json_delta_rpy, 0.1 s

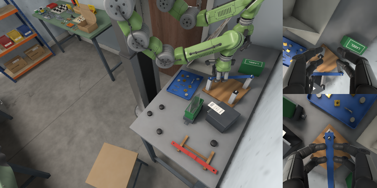R 447 68 114, -2 -2 -100, -59 81 0, 14, tips 19 -15 131, 18 15 132, -18 15 131, -18 -15 130. L 445 262 200, 0 0 -100, 82 57 0, 36, tips 19 26 146, 18 -26 147, -18 -26 147, -18 26 147. Base. Camera 601 -597 817, -51 36 -78, 74 65 -18

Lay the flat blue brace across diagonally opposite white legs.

{"right": {"grip": 0.00, "thumb": {"thumb_x": 0.4, "thumb_y": -4.0, "thumb_z": 2.0}, "index": {"index_x": 0.0, "index_y": 7.5, "index_z": 4.5}, "middle": {"middle_x": 0.0, "middle_y": 7.5, "middle_z": 4.0}, "ring": {"ring_x": 0.0, "ring_y": -7.5, "ring_z": 4.0}}}
